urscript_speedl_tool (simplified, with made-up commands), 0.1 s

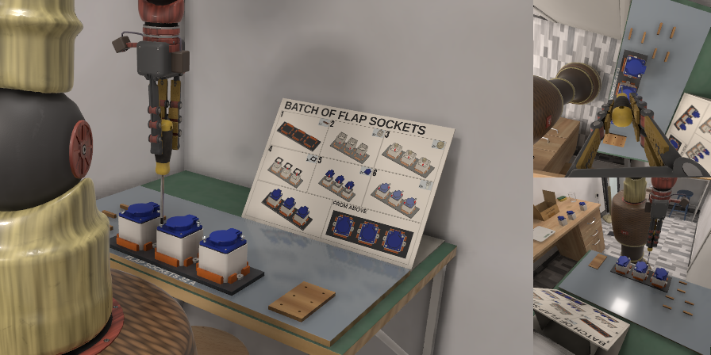R -175 307 1117, 0 100 0, 31 0 95, 31. Camera 559, 1 31 95, 100 -5 0

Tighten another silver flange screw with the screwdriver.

speedl(in_tool([-0.004, 0.000, 0.002, 0.02, -0.01, 1.87]), a=5)
rq_move(213)
